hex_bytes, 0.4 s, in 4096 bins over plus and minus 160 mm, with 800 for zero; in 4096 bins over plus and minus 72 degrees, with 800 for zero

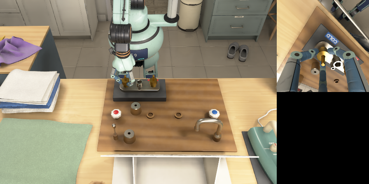R -79 791 815, 0 100 1, 99 0 15, 29, tips 0 -21 146, 21 11 146, -20 11 145. Base. Camera 1738, -2 73 68, 100 3 0

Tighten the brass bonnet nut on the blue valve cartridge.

7F87FE806804810D32E668008008007F47FE7FF800800800800800800
